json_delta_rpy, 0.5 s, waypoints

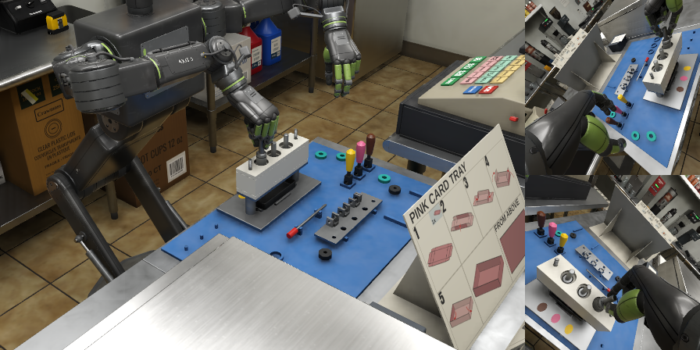R 433 -44 193, 2 0 -100, 99 17 2, 1, tips 15 34 124, 16 56 126, 7 45 63, -10 43 56, -22 42 51. L 433 259 220, 0 -1 -100, -82 58 0, 55, tips 15 -12 125, 24 -82 125, 6 -82 125, -10 -40 66, -21 -39 60. Base. Camera 1179 -1021 908, -51 67 -55, 79 61 0

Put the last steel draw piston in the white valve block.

{"right": {"position": {"x": -0.4, "y": 0.5, "z": -15.3}, "grip": 0.00, "thumb": {"thumb_x": 2.0, "thumb_y": 12.4, "thumb_z": -3.9}, "index": {"index_x": 2.2, "index_y": -13.6, "index_z": -4.9}, "middle": {"middle_x": 0.0, "middle_y": -0.1, "middle_z": -0.2}, "ring": {"ring_x": -0.2, "ring_y": 0.3, "ring_z": -0.3}, "little": {"little_x": 0.6, "little_y": 0.0, "little_z": 0.7}}, "left": {"position": {"x": 0.0, "y": -0.3, "z": 0.0}, "grip": 0.58, "thumb": {"thumb_x": -0.2, "thumb_y": -0.5, "thumb_z": 0.0}, "index": {"index_x": 0.0, "index_y": 0.6, "index_z": 0.0}, "middle": {"middle_x": 0.4, "middle_y": 0.3, "middle_z": 0.2}, "ring": {"ring_x": 0.2, "ring_y": 0.0, "ring_z": 0.1}, "little": {"little_x": 0.6, "little_y": 0.1, "little_z": -0.6}}}
